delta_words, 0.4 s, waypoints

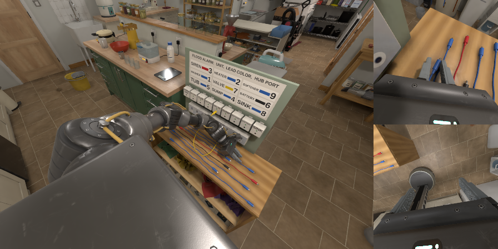R 510 303 -136, 0 100 0, 67 0 -74, 110. L 300 725 413, 67 64 -38, -49 0 -87, 23. Base. Head 48 47. Camera 746, 0 73 68, 100 0 0

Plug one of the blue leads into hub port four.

R right 1 L right 1 down 5 away 1 B500500500 E499500
